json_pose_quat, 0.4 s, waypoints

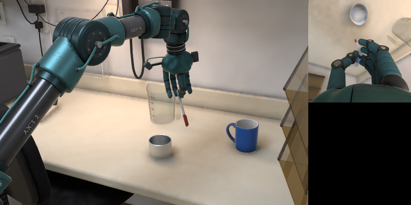R 756 -166 232, 12 -1 -99, 77 64 9, 0, tips 0 -10 143, 35 5 146, 12 10 147, -12 5 146, -35 5 146. Camera -410 -696 765, 80 43 -41, 46 -89 -5
{"arm": {"position": [0.756, -0.166, 0.232], "rotation": [0.058, 0.426, 0.903, 0.022], "gripper": 0.000, "thumb": [0.000, -0.010, 0.143], "index": [0.035, 0.005, 0.146], "middle": [0.012, 0.010, 0.147], "ring": [-0.012, 0.005, 0.146], "little": [-0.035, 0.005, 0.146]}}

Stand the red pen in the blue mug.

{"arm": {"position": [0.796, -0.243, 0.231], "rotation": [0.137, 0.537, 0.831, 0.051], "thumb": [0.000, -0.005, 0.141], "index": [0.035, 0.004, 0.146], "middle": [0.012, 0.002, 0.144], "ring": [-0.012, 0.004, 0.146], "little": [-0.035, 0.004, 0.146]}}
